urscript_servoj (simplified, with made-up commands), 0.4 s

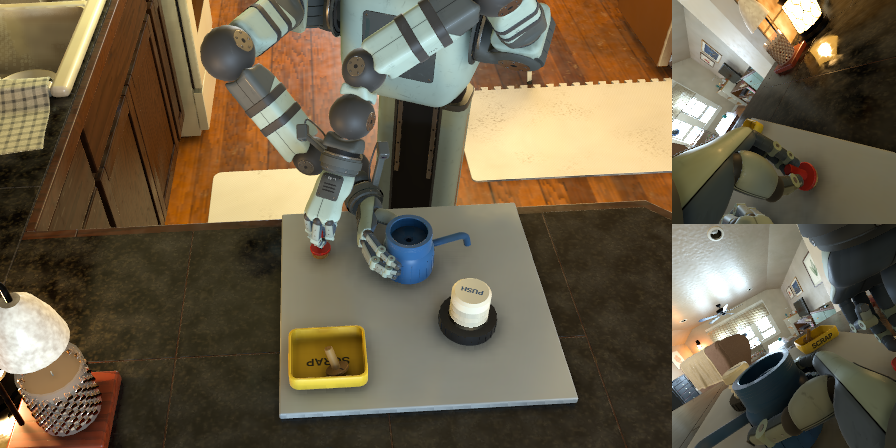R joints 101 6 43 106 -35 54 4, 497 174 967, 22 96 -17, 98 -22 2, 73, tips 12 -3 105, 17 83 105, 3 82 107, -11 82 103. L joints 136 -1 46 101 43 -2 10, 520 32 967, -1 -5 -100, -100 0 1, 5, tips 12 -27 105, 21 -45 106, 5 -44 104, -8 -35 50. Torso joints 682. Base. Camera 1273 393 1799, -66 -29 -69, -38 93 -3
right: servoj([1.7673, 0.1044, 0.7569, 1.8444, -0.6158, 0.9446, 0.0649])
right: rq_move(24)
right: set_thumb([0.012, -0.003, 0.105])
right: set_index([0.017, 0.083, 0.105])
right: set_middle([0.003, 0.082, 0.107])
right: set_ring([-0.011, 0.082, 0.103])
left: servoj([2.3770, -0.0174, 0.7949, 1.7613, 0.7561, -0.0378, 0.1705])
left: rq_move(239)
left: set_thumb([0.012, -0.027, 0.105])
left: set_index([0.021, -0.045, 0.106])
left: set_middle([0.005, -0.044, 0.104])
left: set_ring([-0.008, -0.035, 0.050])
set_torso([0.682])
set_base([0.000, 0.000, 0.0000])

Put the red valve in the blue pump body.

right: servoj([1.7682, 0.1043, 0.7560, 1.8459, -0.6181, 0.9453, 0.0634])
right: rq_move(71)
right: set_thumb([0.013, 0.024, 0.106])
right: set_index([0.015, 0.068, 0.107])
right: set_middle([0.005, 0.068, 0.106])
right: set_ring([-0.010, 0.076, 0.104])
left: servoj([2.4218, -0.0102, 0.8098, 1.7490, 0.7661, -0.0928, 0.1574])
left: rq_move(255)
left: set_thumb([0.014, -0.032, 0.103])
left: set_index([0.019, -0.039, 0.104])
left: set_middle([0.005, -0.043, 0.104])
